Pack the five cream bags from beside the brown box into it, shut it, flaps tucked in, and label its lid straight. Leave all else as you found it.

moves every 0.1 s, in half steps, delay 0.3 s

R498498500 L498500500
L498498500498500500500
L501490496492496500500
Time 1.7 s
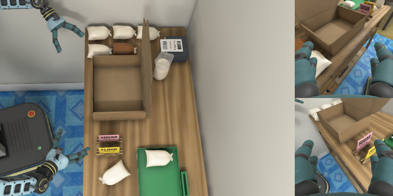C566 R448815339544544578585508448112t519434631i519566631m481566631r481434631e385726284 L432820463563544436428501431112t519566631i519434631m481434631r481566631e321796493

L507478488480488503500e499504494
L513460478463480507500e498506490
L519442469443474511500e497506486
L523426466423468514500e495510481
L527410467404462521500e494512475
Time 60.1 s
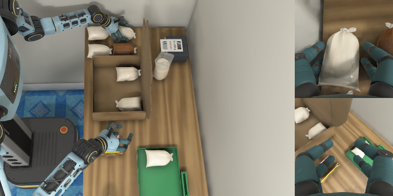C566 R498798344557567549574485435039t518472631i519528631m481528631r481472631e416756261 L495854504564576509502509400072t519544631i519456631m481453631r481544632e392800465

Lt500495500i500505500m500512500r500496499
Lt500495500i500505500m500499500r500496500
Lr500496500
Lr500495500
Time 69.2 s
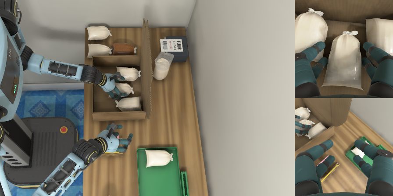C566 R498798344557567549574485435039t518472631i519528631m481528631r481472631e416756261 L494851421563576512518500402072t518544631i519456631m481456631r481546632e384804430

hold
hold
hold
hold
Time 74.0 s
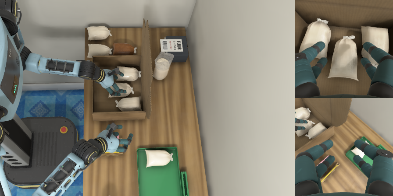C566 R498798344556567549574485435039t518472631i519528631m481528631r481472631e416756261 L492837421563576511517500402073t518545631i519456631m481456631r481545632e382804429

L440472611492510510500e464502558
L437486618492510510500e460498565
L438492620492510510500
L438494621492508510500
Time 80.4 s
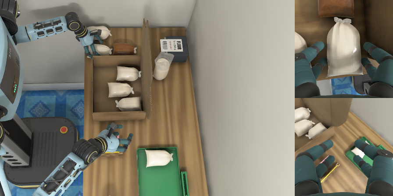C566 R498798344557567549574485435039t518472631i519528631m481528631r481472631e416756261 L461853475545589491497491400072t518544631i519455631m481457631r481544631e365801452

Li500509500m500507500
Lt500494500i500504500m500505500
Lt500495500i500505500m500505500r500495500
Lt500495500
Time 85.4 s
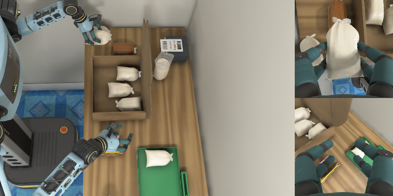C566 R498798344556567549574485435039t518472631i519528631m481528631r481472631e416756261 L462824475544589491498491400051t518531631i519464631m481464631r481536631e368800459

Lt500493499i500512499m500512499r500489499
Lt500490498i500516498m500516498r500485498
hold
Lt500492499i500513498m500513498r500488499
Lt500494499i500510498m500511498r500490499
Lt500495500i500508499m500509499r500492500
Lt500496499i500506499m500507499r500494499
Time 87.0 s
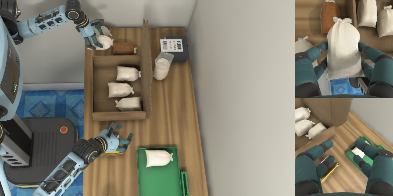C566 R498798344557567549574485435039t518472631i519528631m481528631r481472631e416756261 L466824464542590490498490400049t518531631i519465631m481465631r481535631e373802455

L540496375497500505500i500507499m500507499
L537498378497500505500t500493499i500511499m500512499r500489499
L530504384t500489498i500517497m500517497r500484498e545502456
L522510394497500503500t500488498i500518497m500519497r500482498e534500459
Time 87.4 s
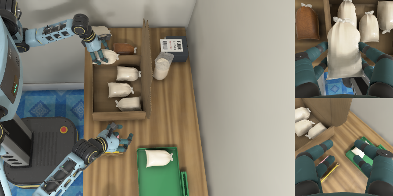C566 R498798344557567549574485435039t518472631i519528631m481528631r481472631e416756261 L473824444539591489499488401052t518532631i519464631m481464631r481536631e383804448

L513518400t500490498i500516497m500516497r500485498e522500462
L508522406t500493499i500511498m500512498r500490498
L505526406498500500500t500495500i500509499m500509499r500493499
L503532409t500496500i500507499m500507499r500494499
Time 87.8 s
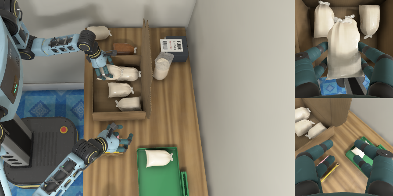C566 R498798344557567549574485435039t518472631i519528631m481528631r481472631e416756261 L479825425537592488500487401048t518530631i519466631m481466631r481534631e389805441

L500542420498500500500t500497500i500506500m500506500r500495500
L497552437i500505500m500506500r500495500
L494562458498500500500i500506499m500507499
L494566473t501494499i500510499m500511499r500491499
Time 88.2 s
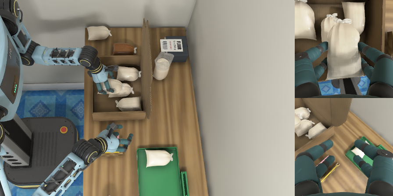C566 R498798344557567549574485435039t518472631i519528631m481528631r481472631e416756261 L480831409536592488500487401051t518531631i519465631m481465631r481536631e390805434

L492566485t501491498i500514498m500514498r500487498
L492560492m500514498
L493550496t500493499i500512498m500512498r500489499e494500508
L496540499t500495499i500510498m500511498r500491499
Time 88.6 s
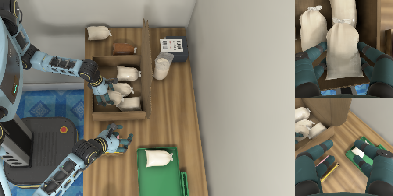C566 R498798344556567549574485435039t518472631i519528631m481528631r481472631e416756261 L480841401536593488501487401051t518532631i519464631m481464631r481536631e388804432

L498530500t500499500i500506500m500507499r500495500
Lt500507501i500497501m500498500r500502500
Lt500512501i500491501m500492500r500507500
Lt500512500i500491500m500492499r500507499
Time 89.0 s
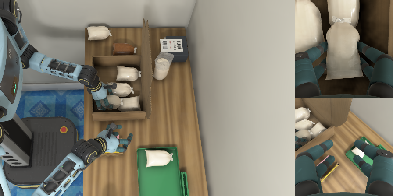C566 R498797344557566549574485435039t518472631i519528631m481528631r481472631e416756261 L479849400537592487500486401048t518530630i519466630m481465631r481536631e387804433

Lt500509500i500491500m500493500r500506500
Li500491500m500496500
Lt500501500i500491500m500499500r500501500
Lt500499500
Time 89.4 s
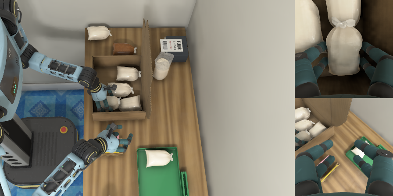C566 R498798344556567549574485435039t518472631i519528631m481528631r481472631e416756261 L479851400536592487500486401066t518543631i519461631m481458631r481543631e387804433

Li500493500
hold
Li500495499
Li500496499
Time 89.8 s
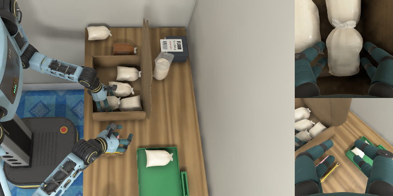C566 R498797344557567549574485435039t518472631i519528631m481528631r481472631e416756261 L479850400536592487500486401073t518545631i519456631m481456631r481544631e387804433

Li500497499
hold
Li500498500
hold
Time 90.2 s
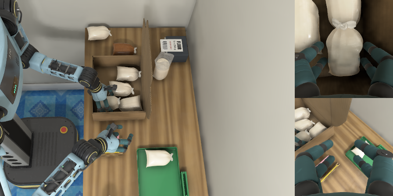C566 R498798344557567549574485435039t518472631i519528631m481528631r481472631e416756261 L479850400536592488500486401074t518545631i519454631m481456631r481544631e387804433

Li500498500
Li500498500
Li500499500
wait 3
Li500499500
hold
hold
Li500499501
hold
hold
Li500499500
hold
hold
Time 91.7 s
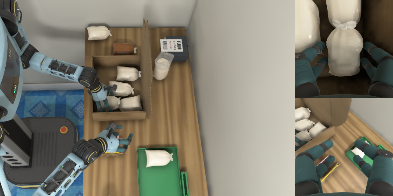C566 R498798344557567549574485435039t518472631i519528631m481528631r481472631e416756261 L479850400536592487500486401072t518545631i519456632m481456631r481544631e387804433

hold
hold
hold
hold
Li500498499
hold
hold
hold
hold
Li500498500
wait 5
Li500498501
hold
hold
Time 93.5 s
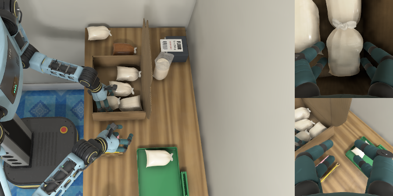C566 R498798344557567549574485435039t518472631i519528631m481528631r481472631e416756261 L479850400536592487500486401073t518545631i519456632m481456631r481544631e387804433

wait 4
L501480504
L501458506i500499499
L501432506
L500416508i500501499
L497398515i500501500
L496390526t500506500i500494500m500493500r500506500e525498502
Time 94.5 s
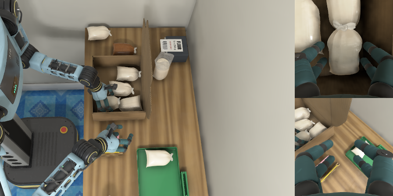C566 R498798344556567549574485435039t518472631i519528631m481528631r481472631e416756261 L479847401536592487500486401074t518545631i519455631m481456631r481544631e388804433

L487408559504498499500t500510500i500490500m500489500r500510500e513502520
L477434592506496499500e495504538
L466464619508496498500m500494500r500506500
L463482632510496498500
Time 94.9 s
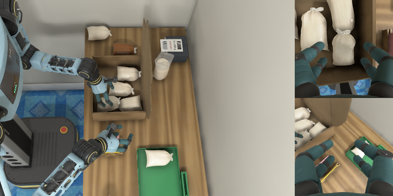C566 R498798344557566549574485435039t518472631i519528631m481528631r481472631e416756261 L479830403536592487500486401078t518548631i519453631m481453631r481547631e390804433

L462492636512496497500
L463496638512494497500
L463498638511494495500
L461498639511494495500e448488558
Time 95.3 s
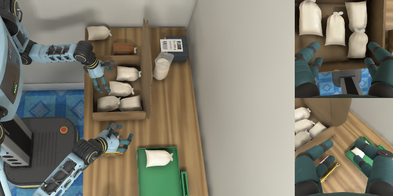C566 R498797344556567549574485435039t518472631i519528631m481528631r481472631e416756261 L475824422538592492502490401092t518554631i519446631m481446631r481554631e384805442

L461498639511494495500e448486558
L460496637512494497500
L460496637510494498500
L462498636510494498500
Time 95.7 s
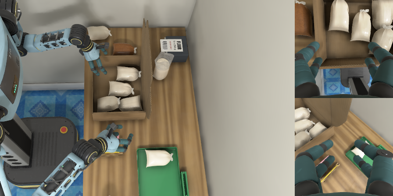C566 R498798344556567549574485435039t518472631i519528631m481528631r481472631e416756261 L469823445540592498505495400093t518554631i519446631m481445631r481554631e375803451

L460506633511494495500
L459514629512496497500
L456526619510496498500
L456538609510496498500e454478515
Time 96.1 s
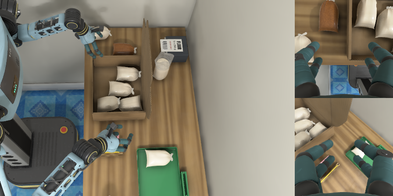C566 R498798344556567549574485435039t518472631i519528631m481528631r481472631e416756261 L463823467542591504508500400093t518554631i519446631m481445631r481554631e368801457

L455548597507494496500
L455554589507496496500
L461548571508496498500
L469538552
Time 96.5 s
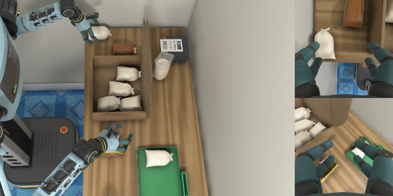C566 R498797344556567549574485435039t518472631i519528631m481528631r481472631e416756261 L456828487543590509510505401093t518554631i519446631m481445631r481554631e361797460

L481522531504498499500
L489510515
hold
hold
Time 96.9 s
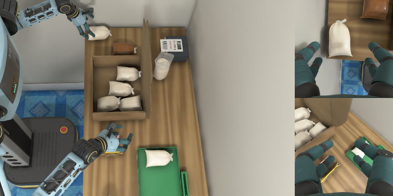C566 R498797344556567549574485435039t518472631i519528631m481528631r481472631e416756261 L450835498544589513512508401093t518554631i519446631m481445631r481554631e357796460

hold
hold
hold
hold
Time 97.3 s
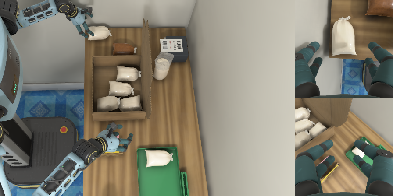C566 R498798344556567549574485435039t518472631i519528631m481528631r481472631e416756261 L449836499544589513512509401093t518554631i519446631m481445631r481554631e356795459

hold
L498500500
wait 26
L508510498
L518524498
L526538498
L529548501
L530556505
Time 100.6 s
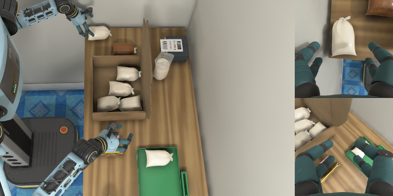C566 R498797344557567549574485435039t518472631i519528631m481528631r481472631e416756261 L451838499544589513512508401093t518554631i519446631m481445631r481554631e357796460

L529558508t500495500i500507500m500505500r500494500
L525552509t500489500i500511500m500511500r500489500
L520544506t500498500i500502500m500501500r500499500
L514534505t500496500i500508500m500507500r500493500
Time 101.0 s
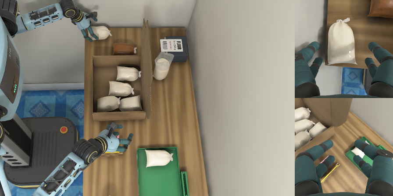C566 R498798344557567549574485435039t518472631i519528631m481528631r481472631e416756261 L456847500544589513512508401091t518554631i519447631m481446631r481553631e363798460

L511526504t500496500i500504500m500504500r500496500
Lt500496500m500504500r500496500
L502508500t500497500m500504500r500497500
Lt500498500i500506500m500505500r500496500
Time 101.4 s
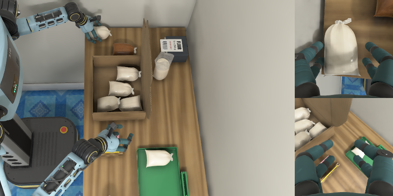C566 R498797344557567549574485435039t518472631i519528631m481528631r481472631e416756261 L459853501544589513512509401075t518546631i519455631m481452631r481546631e366799460

Lt500494500i500512500m500511500r500489500
Lt500491500i500511500m500510500r500491500
Lt500495500i500505500m500512500r500495500
Lt500495500i500501500m500505500r500495500
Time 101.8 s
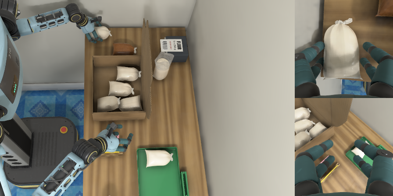C566 R498798344557567549574485435039t518472631i519528631m481528631r481472631e416756261 L459854501544589513512509401068t518542631i519458631m481455631r481541631e367799460

Lt500495500m500499500
Li500501500
Li500501500
Li500501500
Li500501500m500501500r500495499
Lt500497499i500506500m500506500
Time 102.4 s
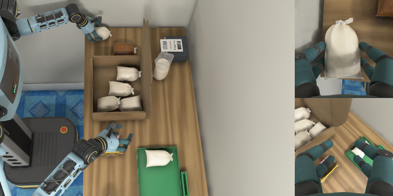C566 R498798344557567549574485435039t518472631i519528631m481528631r481472631e416756261 L459854501544589513512509401061t518535632i519458631m481455631r481538631e367799460

Lt500492499i500513500m500513500r500489499
Lt500488498i500520499m500520499r500483498
L498496500t500488498i500520498m500520499r500482497
L500480498t500488498i500520498m500519498r500482497
L499460496t500488497i500519497m500519497r500482496
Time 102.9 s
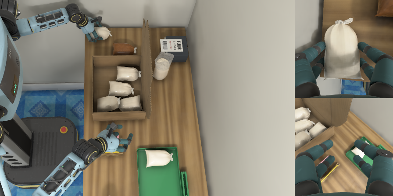C566 R498798344557567549574485435039t518472631i519528631m481528631r481472631e416756261 L459854501544589513512509401055t518532631i519461631m481458631r481535631e367799460

L500430492t500489498i500516498m500516498r500484497e493494512
L501408485t500492498i500512498m500512498r500488498e493494516
L504394472500500502500t501494499i500509499m500508499r500491499
L508396457t501496499i500507499m500506499r500493499
